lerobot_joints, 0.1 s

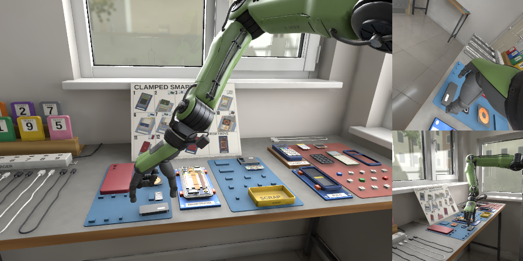R joints -52 103 115 -22 100, 401 -389 47, 0 0 -100, 100 7 0, 55, tips 15 -1 125, 15 94 125, 6 43 74, -10 40 66. Torso joints 665. Base. Camera 383 94 375, -16 -93 -32, -99 17 2
{"j1.pos": -52.3, "j2.pos": 103.0, "j3.pos": 114.8, "j4.pos": -22.3, "j5.pos": 99.8, "grip.pos": 57, "thumb_x.pos": 15.1, "thumb_y.pos": -0.9, "thumb_z.pos": 124.5, "index_x.pos": 15.4, "index_y.pos": 94.0, "index_z.pos": 125.4, "middle_x.pos": 6.1, "middle_y.pos": 43.4, "middle_z.pos": 74.3, "ring_x.pos": -10.1, "ring_y.pos": 40.2, "ring_z.pos": 66.1, "t1.pos": 664.7, "forward.pos": 0.0, "left.pos": 0.0, "turn_left.pos": 0.0}

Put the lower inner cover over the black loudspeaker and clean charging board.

{"j1.pos": -52.3, "j2.pos": 102.9, "j3.pos": 114.7, "j4.pos": -22.2, "j5.pos": 99.8, "grip.pos": 57, "thumb_x.pos": 15.2, "thumb_y.pos": -1.1, "thumb_z.pos": 124.5, "index_x.pos": 15.4, "index_y.pos": 94.0, "index_z.pos": 125.4, "middle_x.pos": 6.4, "middle_y.pos": 43.5, "middle_z.pos": 74.7, "ring_x.pos": -9.8, "ring_y.pos": 40.3, "ring_z.pos": 66.5, "t1.pos": 659.2, "forward.pos": 0.0, "left.pos": 0.0, "turn_left.pos": 0.0}
